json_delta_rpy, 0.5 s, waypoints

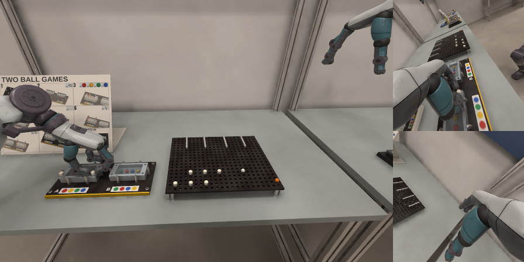R 603 -676 1138, 0 0 -100, 100 0 0, 119, tips 21 -14 152, 30 130 154, 6 130 155. L 778 90 837, -15 4 -99, 14 99 2, 5, tips 24 -39 133, 27 -74 134, 9 -55 79. Base. Head -23 31. Camera 262 -35 1245, 79 -34 -52, -39 -92 0

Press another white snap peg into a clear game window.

{"right": {"position": {"x": -0.1, "y": 0.0, "z": 0.0}, "thumb": {"thumb_x": -0.1, "thumb_y": 0.1, "thumb_z": 0.0}}, "left": {"position": {"x": -1.2, "y": -2.7, "z": 16.4}, "grip": 0.06, "thumb": {"thumb_x": 0.0, "thumb_y": 1.3, "thumb_z": 1.1}, "index": {"index_x": -0.6, "index_y": -3.5, "index_z": 1.0}, "middle": {"middle_x": 0.0, "middle_y": 0.9, "middle_z": 13.2}}, "base": {"forward": -0.1, "left": 0.0, "turn_left": 0.0}}
